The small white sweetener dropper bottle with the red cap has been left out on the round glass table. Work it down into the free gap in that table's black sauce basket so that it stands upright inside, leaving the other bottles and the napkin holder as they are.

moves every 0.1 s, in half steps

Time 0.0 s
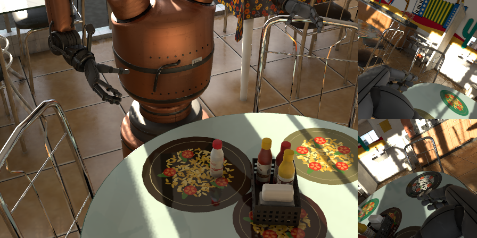C536 R455680547595531492486517402081t513490603i518589604m503590605r489590602e410598612 L591676623484527405401496515081t513510603i518411604m503411605r489410602e576591686

Rt500501500i500499500m500499500r500499500
R515502500498502504500t500512501i500488501m500488500r500488500
R539504500499504508500t500511501i500486501
R565514503499506513500t500514500i500487500m500488500r500489500
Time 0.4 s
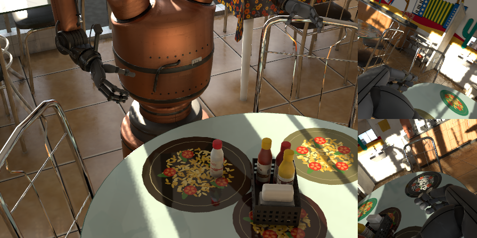C536 R461681547593534489483516403065t513500604i518576605m503579605r489579602e411597612 L591676623484527405401496515081t513510603i518411604m503411605r489410602e577591685

R581528506499508517500t500505500i500501500m500497500r500494500
R587540506500508520500t500511500i500495500m500496500r500493500
R586544504499508522500t500504500m500495500
R582548504497508521500i500496500
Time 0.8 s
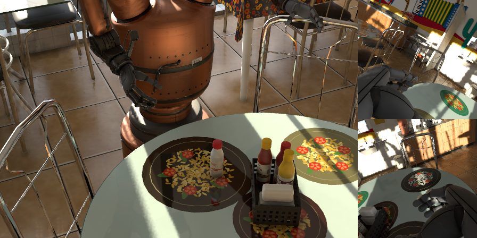C536 R479690548587547484476512404050t513509604i518571605m503573605r490572602e423599606 L591676623484527405401496515081t513510603i518411604m503411605r489410602e577592685

R580552503497510521500t500506500i500498500m500498500
R579556500497510521500t500499500m500498500e604526472
R579556500497510521500i500499500
R578556498497510521500t500497500
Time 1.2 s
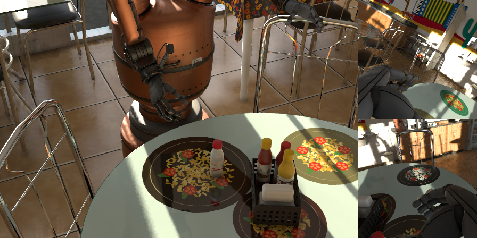C536 R497703548577560477468506406049t513509604i518570605m503571605r490571602e444605600 L592676623484527405401496515081t513510603i518411604m503411605r489410602e577591685

R575558494499510522500
R565552492498508519500
R553544493498508514500
R533528495499506508500
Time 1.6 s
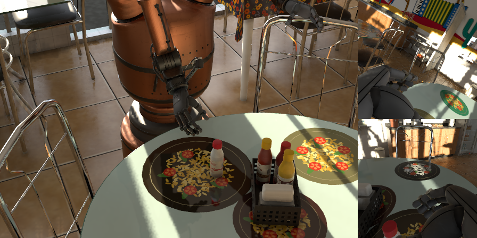C536 R510714546568568472462500408049t513509604i518570605m503570605r490571602e465613600 L592676623484527405401496515081t513510603i518411604m503411605r489410602e577591685

R512510497500502504500
hold
hold
R500502500499500497500
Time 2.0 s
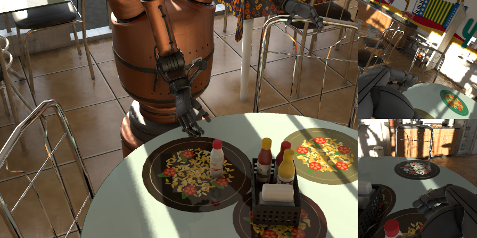C536 R511715546567569472461500408049t513509604i518570605m503570605r490571602e467615600 L592676623484527405401496515081t513510603i518411604m503411605r489410602e577591685

R508518493496500494500
R516536483496500489500
R526544481495500487500
R532544482494500489500
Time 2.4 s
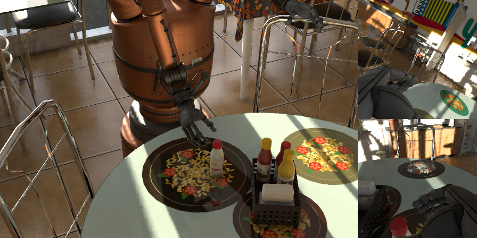C536 R515723542572563470462500408049t513509604i518570605m503570605r490571602e468624597 L591676623484527405401496515081t513510603i518411604m503411605r489410602e577592685

R530536487497500492500
R521524492
R510512498 L499498502
hold
